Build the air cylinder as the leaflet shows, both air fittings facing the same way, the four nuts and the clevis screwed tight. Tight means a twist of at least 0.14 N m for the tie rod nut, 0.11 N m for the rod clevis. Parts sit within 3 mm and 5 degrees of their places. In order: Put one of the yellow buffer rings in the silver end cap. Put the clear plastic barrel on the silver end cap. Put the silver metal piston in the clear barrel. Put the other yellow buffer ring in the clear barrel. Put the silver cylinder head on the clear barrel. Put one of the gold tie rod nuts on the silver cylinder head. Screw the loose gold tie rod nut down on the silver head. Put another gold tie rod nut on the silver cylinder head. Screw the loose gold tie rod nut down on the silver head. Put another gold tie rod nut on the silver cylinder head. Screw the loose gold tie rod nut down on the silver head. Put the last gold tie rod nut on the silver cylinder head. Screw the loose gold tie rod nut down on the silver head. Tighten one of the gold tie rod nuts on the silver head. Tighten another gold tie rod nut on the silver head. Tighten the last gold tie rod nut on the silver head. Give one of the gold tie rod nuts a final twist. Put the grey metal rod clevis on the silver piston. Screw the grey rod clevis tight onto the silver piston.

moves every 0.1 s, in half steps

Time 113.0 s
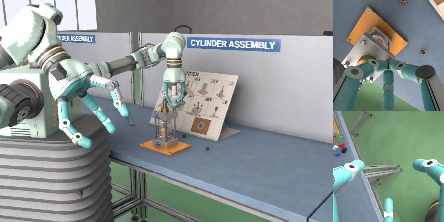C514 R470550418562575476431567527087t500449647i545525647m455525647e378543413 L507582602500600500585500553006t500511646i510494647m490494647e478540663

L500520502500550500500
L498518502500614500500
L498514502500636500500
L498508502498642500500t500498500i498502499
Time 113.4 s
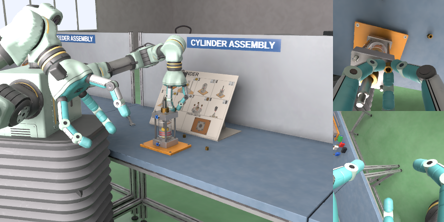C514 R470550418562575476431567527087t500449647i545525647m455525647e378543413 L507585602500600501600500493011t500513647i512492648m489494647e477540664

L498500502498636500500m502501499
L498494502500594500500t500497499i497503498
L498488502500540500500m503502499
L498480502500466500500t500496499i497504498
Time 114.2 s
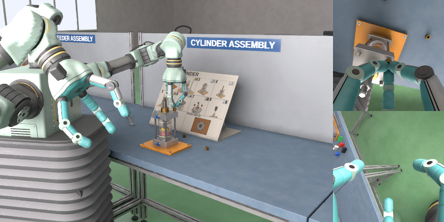C514 R470549418562575476431567527087t500449647i545525647m455525647e378543413 L507582602500600500598500518002t500509646i508496646m492496646e477538664

L498502502500374500500t500502501i501499501m499499501
L498512502500456500500
L498522502500548500500i501499501
L498520502500614500500i501499500
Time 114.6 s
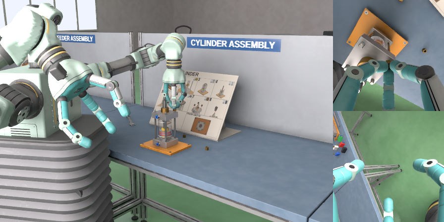C514 R470549418562575476431567527087t500449647i545525647m455525647e378543413 L507583602500600500594500535005t500511647i508495645m490495647e477540664

L500518502500638500500
L500516502500644502500m500499500
L500514502500636502500i502499503
L500510502500596502500i503499503
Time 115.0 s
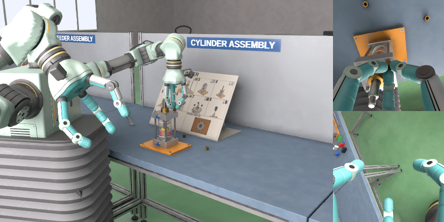C514 R470550418562575476430567527087t500449647i545525647m455525647e378543413 L507583602500600500589500455006t500511647i508494645m490494647e476537664

L500504500500542500500
L498496500500470500500
L498490502500412500500i504499503
L498492502498374500500
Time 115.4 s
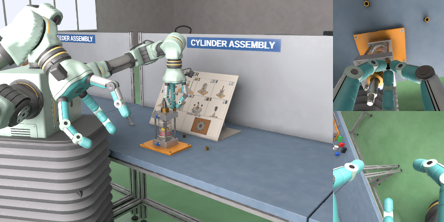C514 R471550418562575476430567527087t500449647i545525647m455525647e378543413 L507582602500600501597500475007t500511647i511494648m490494647e476536664

L498494502498362500500i501500501
L498496502500358500500i499501499
L496500502500374500500i498501499
L498510502500454500500
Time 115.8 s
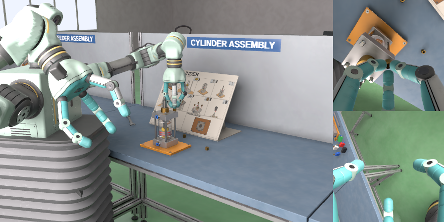C514 R470549418562575476431567527087t500449647i545525647m455525647e378543413 L507582602500600500585500552007t500511647i511494647m490494647e477540664

L498522502500546500500i499500499
L498520502500612500500
L498514502500638500500
R500498502 L498510502500644500500i498502499
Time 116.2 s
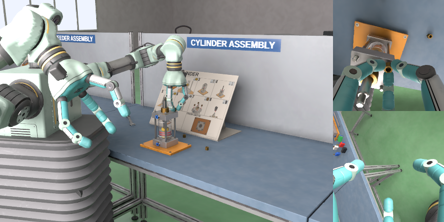C514 R470550418562575476431567527087t500449647i545525647m455525647e378543413 L507585602500600500600500504010t500513647i511493647m489494647e477539664

L498500502500636500500t500497499m502501499
L498494502500594500500i497503499
L498488502500540500500
L498480502500466500500t500496498m503501499
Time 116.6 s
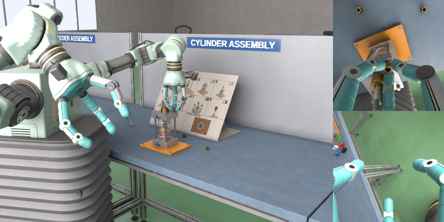C514 R471550418562575476430567527087t500449647i545525647m455525647e378543413 L507584602500600500584501446010t500513648i511493648m488494647e476537664

L498476502500408498500i496504498m504501499
L498482500500372498500
L498492500500360500500m502501499
L498498502500358500500t500501500i500499500m499500500
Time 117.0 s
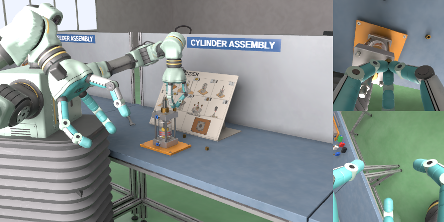C514 R470550418562575476431567527087t500449647i545525647m455525647e378543413 L507582602500600500598500518003t500510646i508496646m492495646e477538664

L500502502500374500500t500501501i501498501
L500512502500456500500
L498522502500548500500i501499500
L498520502500614500500t500501500
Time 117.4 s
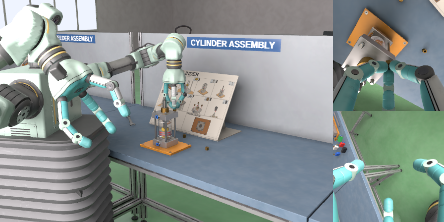C514 R470549418562575476431567527087t500449647i545525647m455525647e378543413 L507583602500600500594500535005t500511647i508495645m490495646e477540664

L500518502500638500500i502499501
L500516502500644502500i503500502
L500514502500636502500i503499503
L500510502500596502500t500496498i499502500m505502497
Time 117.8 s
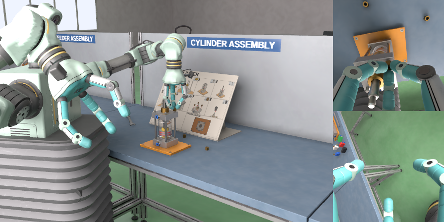C514 R470550418562575476431567527087t500449647i545525647m455525647e378543413 L507583602500600500589500455006t500512646i508494645m490495646e476537664

L500504502500542500500t500494497i497503498m507504496
L500496500500470500500t500495498
L498488500498412500500
L498490502498374500500t500497499i496503498m506504497
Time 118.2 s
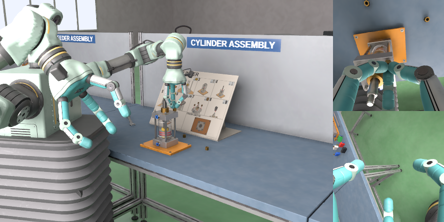C514 R471550418562575476430567527087t500449647i545525647m455525647e378543413 L507582602500600500597500475001t500508645i508495644m493496645e476536664

L498492502500370500500i494504497m506504496
L498498502500406500500t500503502i502499503m497498502
hold
L498498502
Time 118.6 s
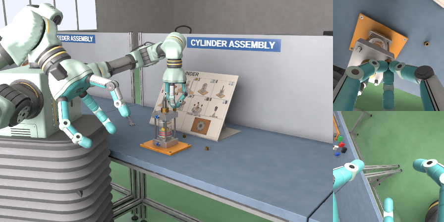C514 R470550418562575476431567527087t500449647i545525647m455525647e378543413 L507582602500600500597500526004t500510646i508495646m491495646e477539664

L498498502500498500500
L498498502t500501500
L498498502500492500500
L498498502500452500500
L498500502500422500500
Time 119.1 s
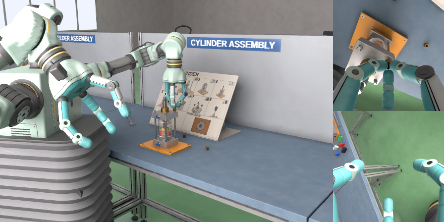C514 R470550418562575476431567527087t500449647i545525647m455525647e378543413 L507582602500600500595500530005t500511647i509495647m491494646e477539664

L498512502500470500500
L498522502500550500500
L498518502500614500500
L498514502500638500500
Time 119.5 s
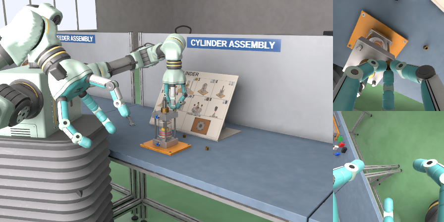C514 R470549418562575476431567527087t500449647i545525647m455525647e378543413 L507583602500600500597500525007t500512647i510494647m490494646e477539664

L500514502500644500500
L500510502500636500500i499502499
L498498502500596500500t500497499i498502498
L498488502500540500500
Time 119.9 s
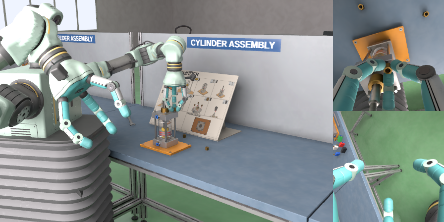C514 R471550418562575476430567527087t500449647i545525647m455525647e378543413 L507585602500600500586500448011t500513647i512492648m488494647e476537664

L498480502500466500500i497503498m503501499
L498476502500408500500t500497499i496504498
L498482502500372498500i496504498m504502499
L498492502500360500500
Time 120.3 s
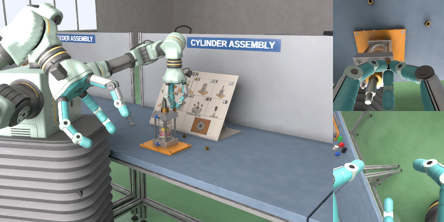C514 R470550418562575476430567527087t500449647i545525647m455525647e378543413 L507582602500600500597500475006t500511647i510495646m490494647e476537664

L498498502500358500500t500501500i500499500m500501500e512530494
L498500502500374500500m499500500
L498512500500456500500i501498501m499499500
L498522502500548500500
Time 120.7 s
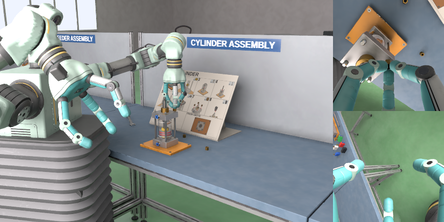C514 R471550418562575476430567527087t500449647i545525647m455525647e378543413 L507583602500600500585500553005t500511646i509495646m491495647e478541663

L498520502500614500500
L500516502500636500500i502500501
L500516502500642500500i503499502
L500514502500636502500t500499500
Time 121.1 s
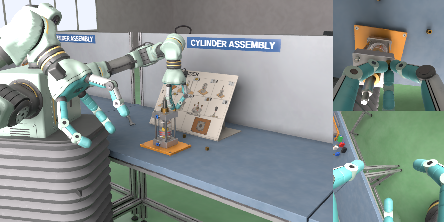C514 R470549418562574476431567527087t500449647i545525647m455525647e378543413 L507583602501600500599500483006t500512647i508495645m490495647e477538664

L500510502500598502500i503500503
L500504502500544502500
L498496502500470500500t500499500i503500503
L498490502500410500500i504500503
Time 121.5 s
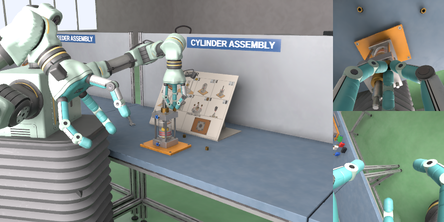C514 R470550418562575476430567527087t500449647i545525647m455525647e378543413 L507583602500600501587500451006t500511647i509494646m490494647e476536664

L498490502500374500500i504500503
L498494502498362500500i501500501
L498496502500358498500t500501500i499500499
L498500502500374500500i498500498
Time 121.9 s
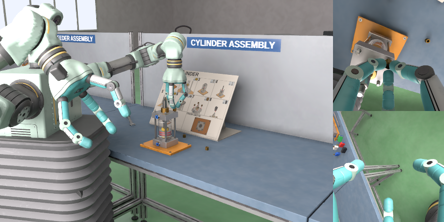C514 R471550418562575476430567527087t500449647i545525647m455525647e378543413 L507582602500600500598500518007t500511646i512494649m490494647e477539664

L498510502500454500500i498500498
L498522502500546500500
L498520502500612500500
L498514502500638500500
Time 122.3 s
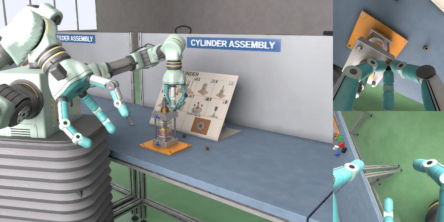C514 R470550418562575476431567527087t500449647i545525647m455525647e378543413 L507584602500600500594500535008t500512647i510494646m490494647e477540664

L498510502500644500500t500498500
L498502502500636500500i498502499m502501499
L498494502500594500500t500497499
L498488502500540500500t500497499i497503500
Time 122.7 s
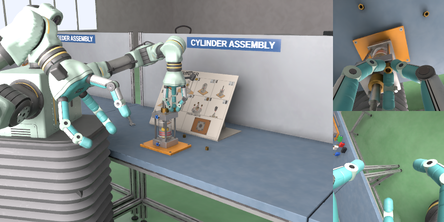C514 R471550418562575476430567527087t500449647i545525647m455525647e378543413 L507585602500600500586500449010t500513648i511493647m488494647e476537664

L498480502500466500500t500496498i497504499m503501499
L498476502500408498500i496504499m504501499
L498480502500372498500t500496498i496504498
L498492500500362500500
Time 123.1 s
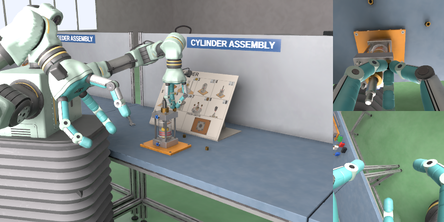C514 R470550418562575476431567527087t500449647i545525647m455525647e378543413 L507582602500600501599500486004t500510646i509496647m491495647e476537664

L500498500498358500500t500501501i500499500m500499500
L498502502498374500500i501498500m499499500
L498512502500454500500
L498522502500548500500t500501500m499500500
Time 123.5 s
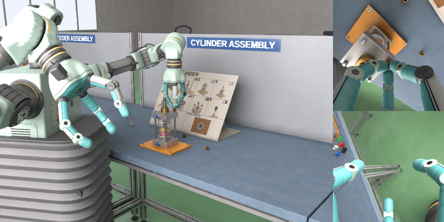C514 R471550418562575476430567527087t500449647i545525647m455525647e378543413 L507582602500600500585500552004t500511647i509495646m491494646e477541664

L498520502500614500500
L500516502500638500500i502500501
L500516502500644500500i502500502
L500514502500636502500i503499503
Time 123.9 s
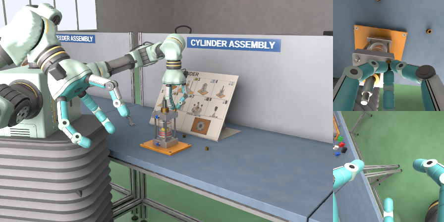C514 R470549418562575476431567527087t500449647i545525647m455525647e378543413 L507583602501600500598499482006t500512647i508494645m490495646e476538664

L500510502500596502500t500499500
L500504500500542500500
L500496500500470500500i504500503m500500501
L498490502500412500500
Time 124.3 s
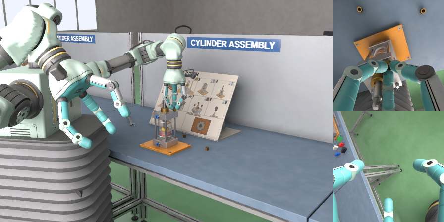C514 R470550418562575476430567527087t500449647i545525647m455525647e378543413 L507583602500600500587500451006t500511647i508494646m490494647e476536664

L498490502500374500500
L498494502500368500500
L496496502500406500500i499500499m500500499
L496498502500452500500i498500499
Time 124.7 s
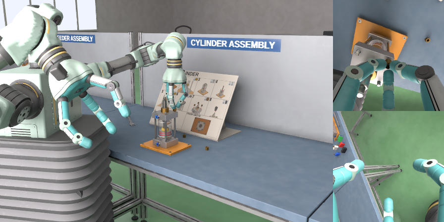C514 R470550418562575476431567527087t500449647i545525647m455525647e378543413 L507582602500600500598500521007t500511647i512494648m490494647e477539664

hold
hold
hold
L500498502500452500500
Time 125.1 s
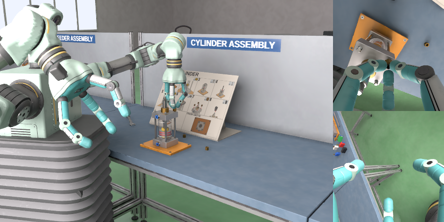C514 R470550418562575476431567527087t500449647i545525647m455525647e378543413 L507582602500600500596500527007t500511647i510494647m490494646e477539664

L498500502500420500500
L498512502500466500500
L498522502500550500500
L498520502500614500500
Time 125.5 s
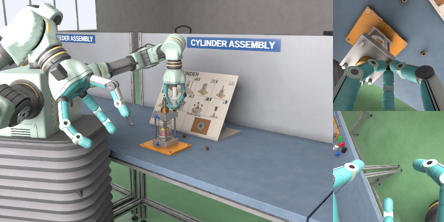C514 R470550418562575476431567527087t500449647i545525647m455525647e378543413 L507583602500600500590500543007t500511647i510494647m490494646e477540664

L498514502500638500500
L498512502500644502500i499502499
L498502502500636500500m502501500
L498494502498594500500i498503498m503501500
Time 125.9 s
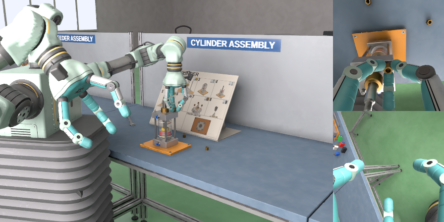C514 R471550418562575476430567527087t500449647i545525647m455525647e378543413 L507585602500600501592500461010t500513647i511493648m488493647e476538664

L498488502498540500500i497503498
L498480502500466500500t500497498i497504498
L498476502500408500500t500496498i496504498m504501498
L498482500500372498500m505502498
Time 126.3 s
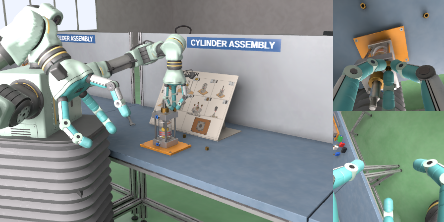C514 R470550418562575476430567527087t500449647i545525647m455525647e378543413 L507583602500600500594500465007t500511646i510495647m489494648e476536664

L498492500500360500500m503501498
L498498502500358500500t500501501i500499501m499500500
L498502502500374500500i501498501
L498512502500454500500
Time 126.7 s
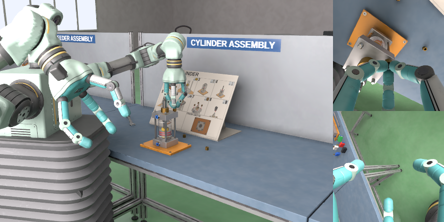C514 R470550418562575476431567527087t500449647i545525647m455525647e378543413 L507582602500600500592500538004t500510646i508496646m492495646e477540664

L498522502500548500500i501499500
L500518502500614500500
L498516502500638500500
L498514502500642502500
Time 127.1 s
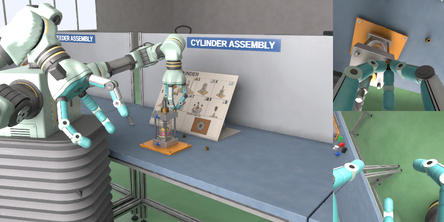C514 R470549418562574476431567527087t500449647i545525647m455525647e378543413 L507584602501600500600499504007t500512647i510493646m490495647e477539664

L498512502500636502500m501500500
L500502502500596500500t500498499i499502500
L498488502500542498500i498503499
L498480502500468498500t500497498m503500499
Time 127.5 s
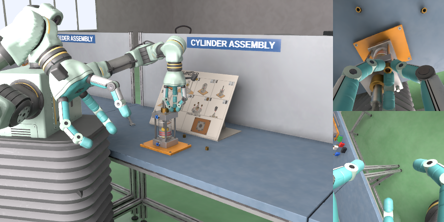C514 R471550418562575476430567527087t500449647i545525647m455525647e378543413 L507585602500600500584500445011t500513647i512492648m488494648e476537664

L498476502500408500500i497504498
L498482502500372500500m504501498
L498492502500360500500t500499500m502501499
L498498502500360500500t500501501i499500500m500501500
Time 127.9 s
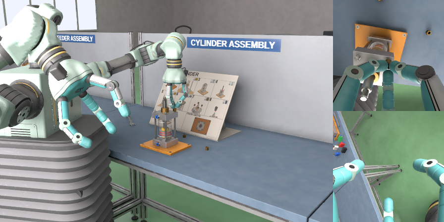C514 R470550418562575476431567527087t500449647i545525647m455525647e378543413 L507582602500600500600500497005t500510646i510496646m491494646e477538664

L498502502500374500500i500499501
L498512502500454500500
L498522500500546500500
L498518502500614500500
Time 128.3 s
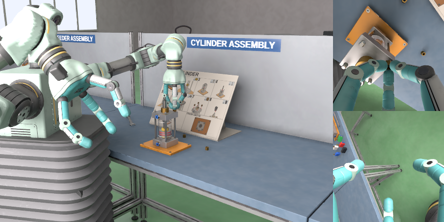C514 R470550418562575476431567527087t500449647i545525647m455525647e378543413 L507583602500600500590500544006t500511647i510494647m491495646e477540664

L498514502500638500500
L500514502500644500500
L500510502500636502500i499501499m500499500
L498500502500596500500t500497499i498502498
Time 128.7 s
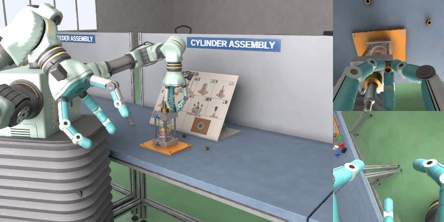C514 R471550418562575476430567527087t500449647i545525647m455525647e378543413 L507585602500600500593500462010t500513647i512492648m489494647e476538664

L498488502500542500500i497503498m502500499
L496480502500468500500i497503498m503501499
L498476502500408500500t500497499i496504498
L498482502500372498500t500497498i496503497m504501498
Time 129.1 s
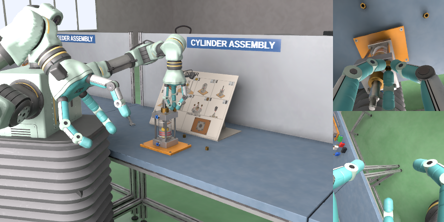C514 R470550418562575476430567527087t500449647i545525647m455525647e378543413 L507584602500600500590500457010t500512647i512493647m489494647e476536664

L498492502500360500500t500498499i497502498m502501499
L498498502500358500500t500501500i500499500m501500500
L500502502500374500500m499500501
L498512502500456500500i502499502
